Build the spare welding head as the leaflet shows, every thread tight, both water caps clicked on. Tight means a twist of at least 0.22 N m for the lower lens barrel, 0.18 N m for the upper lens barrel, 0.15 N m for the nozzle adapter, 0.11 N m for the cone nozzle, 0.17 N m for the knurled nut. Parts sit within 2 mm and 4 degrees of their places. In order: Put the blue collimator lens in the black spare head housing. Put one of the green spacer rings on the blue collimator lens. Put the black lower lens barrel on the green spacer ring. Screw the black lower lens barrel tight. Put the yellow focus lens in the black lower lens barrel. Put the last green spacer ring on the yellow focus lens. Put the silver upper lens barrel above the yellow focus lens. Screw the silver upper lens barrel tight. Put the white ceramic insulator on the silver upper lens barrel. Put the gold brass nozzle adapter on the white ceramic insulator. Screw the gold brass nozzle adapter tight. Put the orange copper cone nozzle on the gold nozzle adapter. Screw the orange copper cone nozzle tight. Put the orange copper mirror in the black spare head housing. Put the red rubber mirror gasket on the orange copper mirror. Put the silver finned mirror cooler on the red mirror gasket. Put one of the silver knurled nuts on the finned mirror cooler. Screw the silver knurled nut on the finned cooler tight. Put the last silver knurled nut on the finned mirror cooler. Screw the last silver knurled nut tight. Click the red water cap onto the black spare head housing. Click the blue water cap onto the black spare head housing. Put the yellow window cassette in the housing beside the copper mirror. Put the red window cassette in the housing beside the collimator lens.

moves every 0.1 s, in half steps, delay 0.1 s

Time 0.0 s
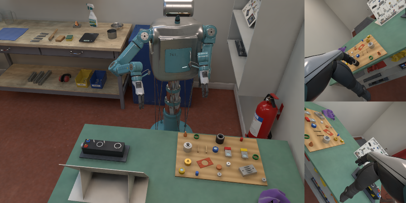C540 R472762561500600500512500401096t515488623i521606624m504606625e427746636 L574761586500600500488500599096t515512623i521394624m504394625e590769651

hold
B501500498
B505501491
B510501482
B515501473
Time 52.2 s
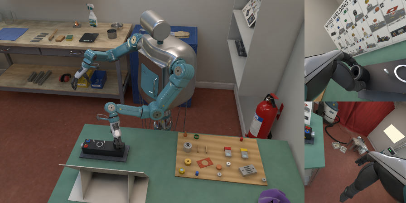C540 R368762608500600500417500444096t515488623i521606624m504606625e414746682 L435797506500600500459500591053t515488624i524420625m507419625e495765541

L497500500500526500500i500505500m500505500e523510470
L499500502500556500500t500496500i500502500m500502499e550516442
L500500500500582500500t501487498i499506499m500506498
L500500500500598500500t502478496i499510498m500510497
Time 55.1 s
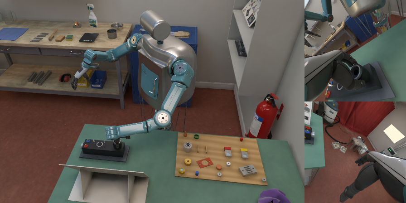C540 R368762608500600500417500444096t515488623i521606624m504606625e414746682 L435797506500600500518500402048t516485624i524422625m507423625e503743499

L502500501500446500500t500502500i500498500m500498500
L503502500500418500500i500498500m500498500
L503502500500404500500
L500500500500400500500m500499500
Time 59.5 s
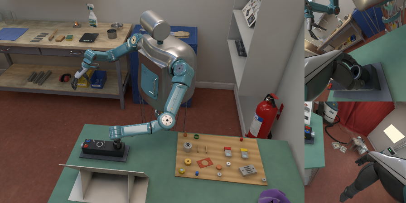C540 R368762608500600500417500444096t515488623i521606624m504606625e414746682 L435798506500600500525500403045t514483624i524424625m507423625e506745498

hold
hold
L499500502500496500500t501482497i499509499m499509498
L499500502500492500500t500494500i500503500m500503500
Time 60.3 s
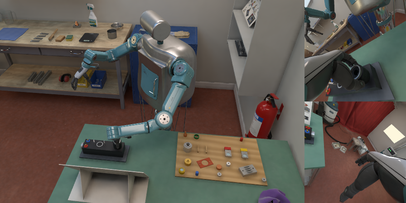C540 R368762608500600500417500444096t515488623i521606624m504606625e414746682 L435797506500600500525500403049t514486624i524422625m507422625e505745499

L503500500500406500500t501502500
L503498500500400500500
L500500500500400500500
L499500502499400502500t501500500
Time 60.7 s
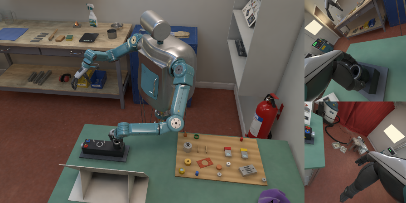C540 R368762608500600500417500444096t515488623i521606624m504606625e414746682 L436798506501600500578499438053t514488624i524420625m507420625e522751497

L499500502499400502500
L500500500502400501500
L499500502502398501500
L499500502500398500500
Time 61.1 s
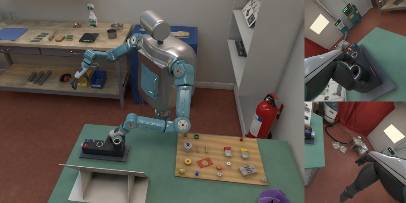C540 R368762608500600500417500444096t515488623i521606624m504606625e414746682 L435798506501600500600499506053t515488624i524420625m507419625e531758502

L500500500498398499500
L500502500498398499500
L500502500498398499500
L502502501500400497500
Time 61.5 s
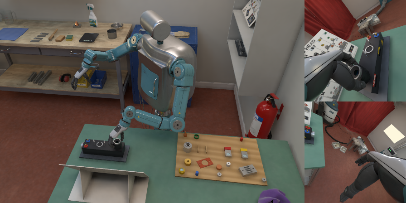C540 R368762608500600500417500444096t515488623i521606624m504606625e414746682 L435797506499600501569500572053t515488624i524420625m507419625e524767516

L500502503500400497500
L500502503500398497500
L499500502500398497500
L499500502500406497500e412474574
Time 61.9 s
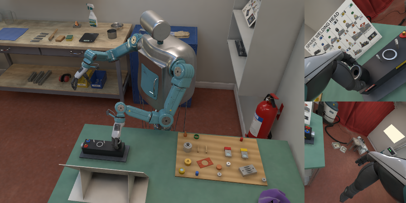C540 R368762608500600500417500444096t515488623i521606624m504606625e414746682 L435797506499600501502499600053t515488624i524420625m507419625e507769531

L501500506500442497500
L502502507501478496500t500499500e475490529
hold
hold
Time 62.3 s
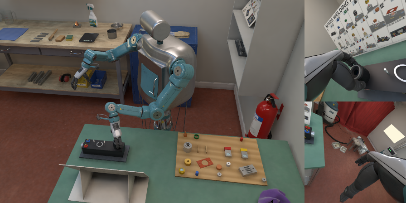C540 R368762608500600500417500444096t515488623i521606624m504606625e414746682 L435797506499600500458500591054t515488624i524420625m507419625e495765542

L499500502500504500500t500497500i499503500m500503500
L497500500500512500500t500495500i499505500m500505500e511504483
L498500499500538500500i500505500e537512453
L500500500500568500500t499500500i500499500m500499500e561518438
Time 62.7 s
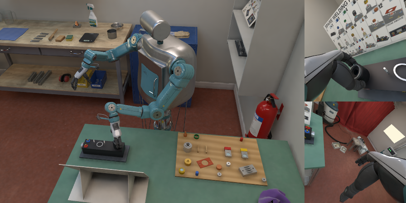C540 R368762608500600500417500444096t515488623i521606624m504606625e414746682 L435797506500600500462500592050t515486625i524421625m507421625e496766541

L502502501500590500500t500492499i500503500m500503499
L502502501501600498500t500482497i499507499m500508498
L502502501501604498500t501475495i499512498m499512497
L500500500502606501500i499512498
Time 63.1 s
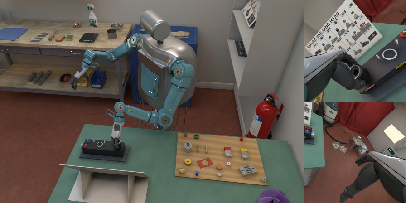C540 R368762608500600500417500444096t515488623i521606624m504606625e414746682 L435798506500600500520500598047t516484624i524422626m506422625e511769528

L500500500502606501500t501476495i499513498m500512497
L500500500502606501500i499513498
L500500500502606501500
L500500500503606500500m500512497
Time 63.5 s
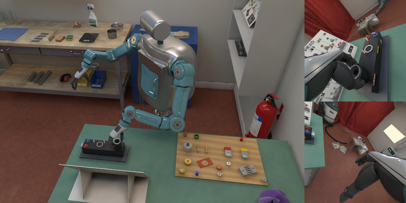C540 R368762608500600500417500444096t515488623i521606624m504606625e414746682 L435798506501600499583500556045t516483624i524423625m506423625e526766514

L500500500503606500500
L500500500502604501500
L500500500502604501500
L500500500503604500500
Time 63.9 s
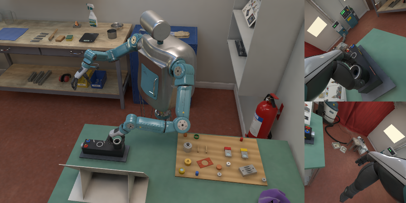C540 R368762608500600500417500444096t515488623i521606624m504606625e414746682 L435798506501600499598499482045t515483624i524423625m506423625e530755500

L500500500503604500500
L500500500500606500500
L500500500500606500500
L500500500500598500500
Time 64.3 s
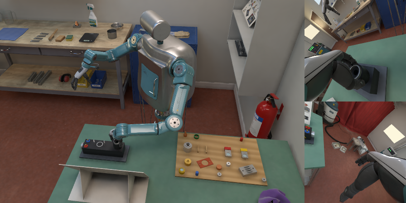C540 R368762608500600500417500444096t515488623i521606624m504606625e414746682 L435798506500600500558500419045t515483624i524424625m506423625e516748496

L500500500500562500500
L500500500500524500500
hold
hold
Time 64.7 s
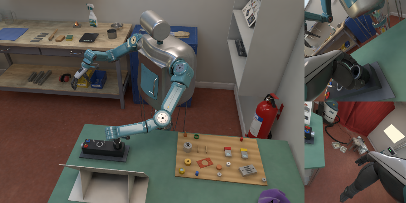C540 R368762608500600500417500444096t515488623i521606624m504606625e414746682 L435798506500600501515500401045t516484624i524424625m506424625e502743499

L500500500500496500500t501481496i499509498m500509498
L500500500500492500500t500494500i499503500m500503500
L500500500500486500500t500501500i500499500m500499500
L498500499500476500500t501501500i500499500m500499500
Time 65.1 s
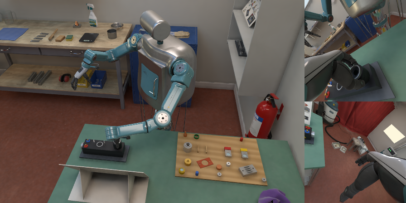C540 R368762608500600500417500444096t515488623i521606624m504606625e414746682 L435798506501600500517500402046t515484624i524423625m506423625e503743499

L498500499500448500500t501501500i500498500m500498500
L500502500500420500500t501502500i500498500m500498500
L503500500499406502500t501502500i500497500m500497500
L502500501499402502500m500498500
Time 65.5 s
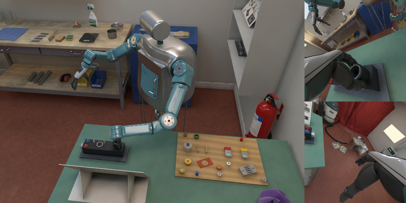C540 R368762608500600500417500444096t515488623i521606624m504606625e414746682 L435798506501600500551500414051t515487625i524421625m506421625e513747497

L500500500500400500500
L499500502502400501500e555532517
L499498502500400503500
L500500503502400501500t500499500
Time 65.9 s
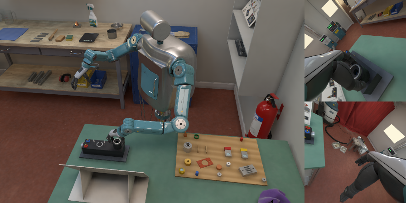C540 R368762608500600500417500444096t515488623i521606624m504606625e414746682 L435798506501600500595499470054t516488624i524419625m506419625e528753498

L500500500500398500500
L498500499500398500500
L500500500498398499500
L500502500498398499500
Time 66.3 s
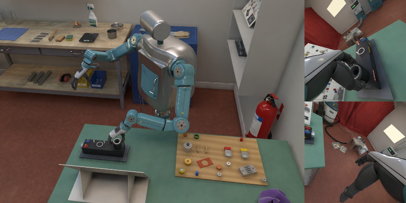C540 R368762608500600500417500444096t515488623i521606624m504606625e414746682 L435798506500600501591500542053t516487624i524419625m506419625e529763508

L499502502498398499500
L500502503500398497500
L500502503500400497500
L500502503500400497500
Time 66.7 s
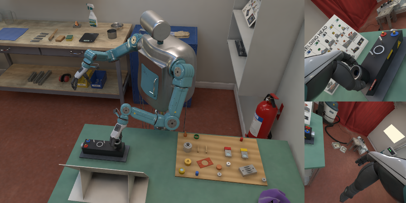C540 R368762608500600500417500444096t515488623i521606624m504606625e414746682 L435797506499600501538500592053t515487624i524419625m506419625e516769524

L499500502500400497500
L499500502500406497500e411472572
L499502504500440497500
L501502506500478497500t500499500e475490529
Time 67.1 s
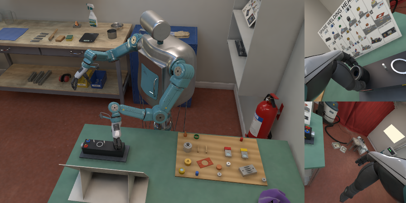C540 R368762608500600500417500444096t515488623i521606624m504606625e414746682 L435797505499600500468499595054t515488624i524419625m506419625e498766538

hold
hold
L500500503501504498500t500497500i499503500m500503500
L500500503501512498500t500495500i499505500m500505500e511506486
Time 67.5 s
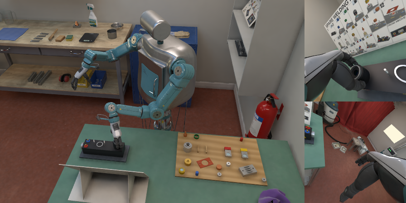C540 R368762608500600500417500444096t515488623i521606624m504606625e414746682 L435798506500600500459500591053t515487624i524419625m506419625e495765542

L500500500500538500500e536512454
L500500500500566500500t499500500i500501500m501500500e561518438
L502502501500588500500t500492499i500503500m500504499
L502502501503598500500t501482497i500508499m500507498
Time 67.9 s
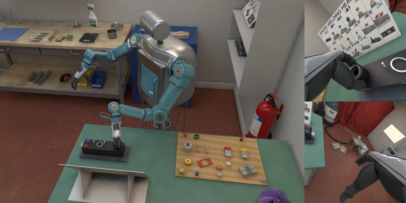C540 R368762608500600500417500444096t515488623i521606624m504606625e414746682 L435798506500600500484500599048t515486625i523422626m506422625e502767534

L502500501503602500500t501475495i499512498m500512497
L500500500502602501500
L500500500502602501500t500476495i499513498m500513497
L500500500502604501500
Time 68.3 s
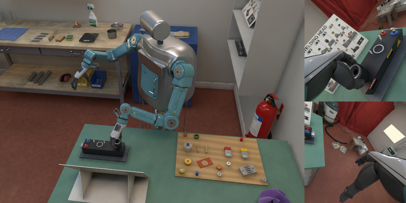C540 R368762608500600500417500444096t515488623i521606624m504606625e414746682 L435798506501600500554500584045t516483624i524423625m506423625e519769522

L500500500502604501500
L500500500502602501500
L500500500502602501500
L500500500503602500500
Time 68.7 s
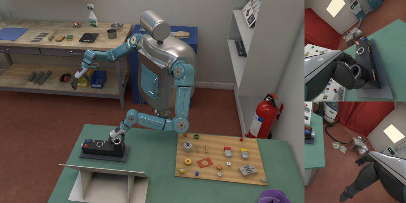C540 R368762608500600500417500444096t515488623i521606624m504606625e414746682 L435798506501600499597500524045t515483624i524423625m506423625e530762507

L500500500503602500500
L500500500503602500500
L500500500502602501500
L499498502500600500500t503476495i498512498
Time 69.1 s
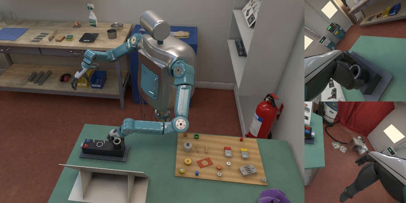C540 R368762608500600500417500444096t515488623i521606624m504606625e414746682 L436798506501600500587499451045t515483624i524424625m506423625e526751497

L499498502500588500500
L499498502502576501500
L499498502500564500500
L499498502500554500500
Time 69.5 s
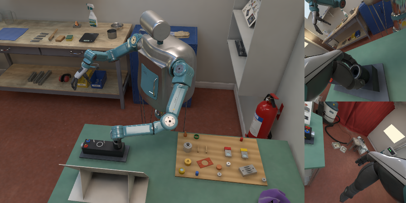C540 R368762608500600500417500444096t515488623i521606624m504606625e414746682 L435798506500600500540500408045t516483625i524424625m506423625e510746497

L500498503500532500500
L502498501500512500500
Lt497475494
hold
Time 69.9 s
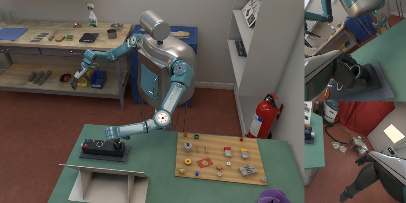C540 R368762608500600500417500444096t515488623i521606624m504606625e414746682 L435798506500600501516501401044t519483625i523424625m506424625e503743499

L502498501500506500500
L502500501499530502500
L502500501499550502500t496475494
L502498501498538499500
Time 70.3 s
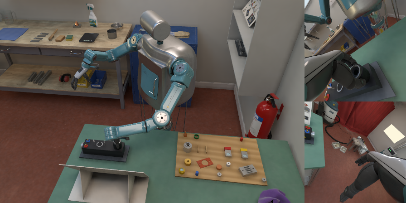C540 R368762608500600500417500444096t515488623i521606624m504606625e414746682 L435798506500600501507501400044t519483625i523424625m506424625e500742500

Lt494476494
hold
hold
L500500500500530500500t493476494i500511498
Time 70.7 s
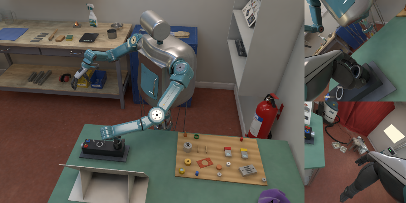C540 R368762608500600500417500444096t515488623i521606624m504606625e414746682 L435798506500600500491500400044t520483624i523424625m506424625e495740502

L500500500500554500500
L500498500500542500500t492476494
hold
Lt488476494
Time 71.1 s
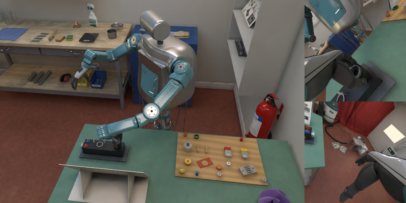C540 R368762608500600500417500444096t515488623i521606624m504606625e414746682 L436798506500600501469501405044t522483624i524424625m505424625e488736505

hold
Lt486476494
hold
L499498502500502500500t494488498i500506499m501506499
L499498502500494500500t501500500i500501500m500501500
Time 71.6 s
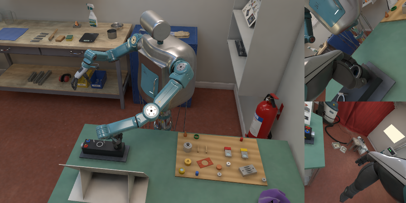C540 R368762608500600500417500444096t515488623i521606624m504606625e414746682 L436798506500600501468501405044t521483624i524424625m505424625e488736505

L499500502499486502500t500501500i500499500m500499500
L500500500499482502500t500501500i500498500m500498500
L500500500500486500500t499501500i500497500m500498500
Lt500502500i500497500m500497500
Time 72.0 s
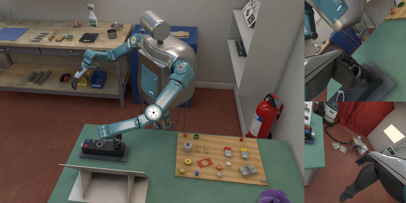C540 R368762608500600500417500444096t515488623i521606624m504606625e414746682 L435798506500600500477500403048t522485625i524422625m505423625e491738504

Lt497504500i500497500m500496500
Lt495503500m501497500
Lt494502500
Lt496500500
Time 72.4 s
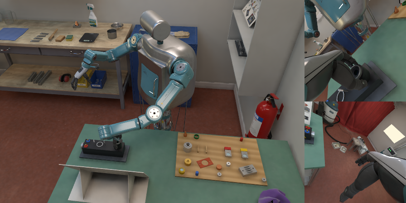C540 R368762608500600500417500444096t515488623i521606624m504606625e414746682 L435798506500600500480500402054t520488625i524419625m505419626e492738503

L501500498
hold
L501500498t499500500
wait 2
L500474500
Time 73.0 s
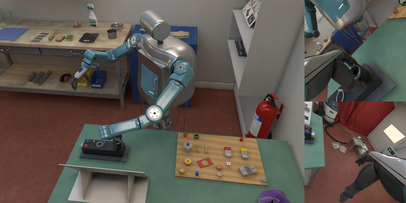C540 R368762608500600500417500444096t515488623i521606624m504606625e414746682 L436798506500600500480500402055t515489625i524419625m506419625e492738503

L505448496500498500500
L530440488500496500500
L561450477500494500500
L586474468e593502448
